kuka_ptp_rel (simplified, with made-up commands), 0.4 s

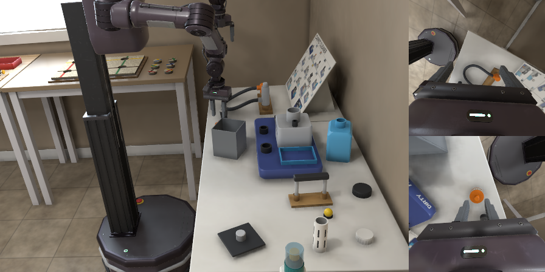R joints 85 9 -126 90 -53 -5 -77, 403 -28 76, 0 0 -100, -93 36 0, 36. L joints 126 70 -137 110 -74 6 -124, 421 373 269, 1 0 -100, 94 34 1, 110. Torso joints 870. Base. Camera 467 -1645 872, -7 87 -49, 100 4 -8

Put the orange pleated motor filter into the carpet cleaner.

R: PTP_REL {A1 -5.84, A2 -0.10, A3 0.94, A4 -4.97, A5 0.92, A6 -3.05, A7 -4.13}
